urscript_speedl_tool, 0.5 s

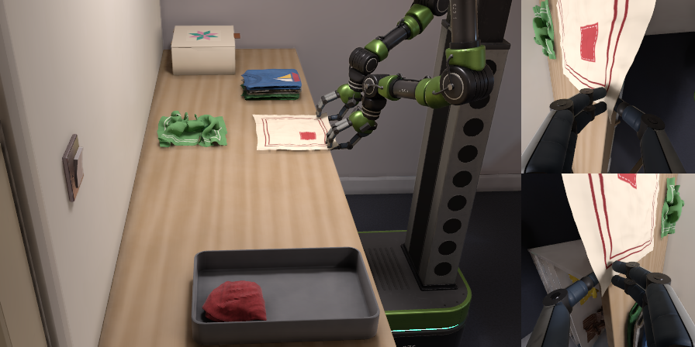R 229 904 1927, -76 64 -5, -64 -77 -5, 11, tips 0 -15 145, 12 14 146, -12 11 147. L 243 904 1710, -77 64 -5, 64 77 4, 0, tips 0 8 146, 12 -11 147, -12 -8 147. Base. Camera 914, 1 51 86, 100 -1 0

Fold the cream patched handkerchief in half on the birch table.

speedl(in_tool([0.000, 0.102, -0.021, 0.30, 0.00, 0.00]), a=5) # right
rq_move(255) # right
set_thumb([0.000, 0.012, 0.000]) # right
set_index([0.000, -0.013, 0.000]) # right
set_middle([0.000, -0.014, 0.000]) # right
speedl(in_tool([0.001, -0.102, -0.022, -0.30, 0.00, 0.01]), a=5) # left
rq_move(255) # left
set_thumb([0.000, -0.002, -0.001]) # left
set_index([0.000, 0.014, -0.001]) # left
set_middle([0.000, 0.008, -0.001]) # left
set_base([0.000, 0.000, 0.000])
